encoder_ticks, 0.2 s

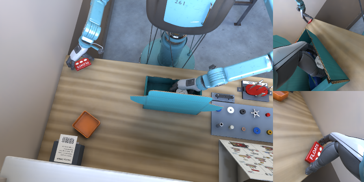R joints -9 37 14 118 8 -83 59, 381 -487 16, 1 0 -100, 60 -80 1, 96, tips 15 -12 123, 21 106 124, 4 106 125. L joints 87 32 -112 98 83 -27 -25, 458 48 18, 14 0 -99, -4 100 0, 62, tips 15 -8 124, 21 -85 125, 4 -85 125. Torso joints 270. Base. Camera 820 -118 969, -33 -6 -94, -17 99 0
1943,2466,2205,3393,2138,1109,2717,96,15,-12,123,21,106,124,4,106,125,3039,2414,776,3165,2992,1744,1760,62,15,-8,124,21,-85,125,4,-85,125,270,0,0,2048

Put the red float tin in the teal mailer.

1943,2467,2205,3393,2139,1108,2717,95,15,-11,123,21,103,125,5,105,125,3039,2414,776,3165,2991,1744,1761,63,15,-8,124,21,-88,125,4,-86,125,269,0,0,2048
